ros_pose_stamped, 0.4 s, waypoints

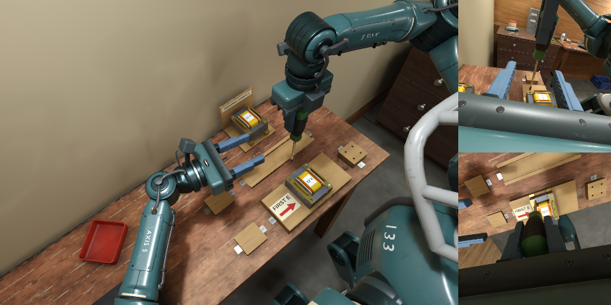R 397 -29 279, 0 1 -100, -10 -100 -1, 29. L 423 77 246, -19 -98 -4, -98 19 0, 56. Base. Camera 143 298 787, 47 -28 -84, -61 -78 -9
right_pose: {position: {x: 0.3969, y: -0.0290, z: 0.2789}, orientation: {x: -0.999, y: 0.049, z: 0.003, w: 0.006}}
right_gripper: {position: 0.0289}
left_pose: {position: {x: 0.4232, y: 0.0772, z: 0.2464}, orientation: {x: 0.461, y: -0.556, z: 0.440, w: 0.534}}
left_gripper: {position: 0.0559}
base: {forward: 0.0000, left: 0.0000, turn_left: 0.000}

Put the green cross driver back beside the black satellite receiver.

right_pose: {position: {x: 0.4119, y: -0.0229, z: 0.2669}, orientation: {x: -0.996, y: 0.084, z: -0.001, w: 0.009}}
right_gripper: {position: 0.0005}
left_pose: {position: {x: 0.4161, y: 0.0193, z: 0.2464}, orientation: {x: 0.461, y: -0.556, z: 0.440, w: 0.534}}
base: {forward: -0.0002, left: -0.0002, turn_left: 0.000}
